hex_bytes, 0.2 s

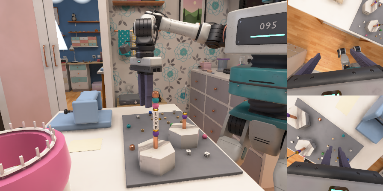R 3 191 621, 0 100 -1, -56 1 83, 25. L 402 13 319, 0 100 0, -63 0 78, 128. Base. Camera 1078, -1 25 97, 100 2 0

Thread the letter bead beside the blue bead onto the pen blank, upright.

787A2B8A67F67F27C7CE3800800800800800800000800800800
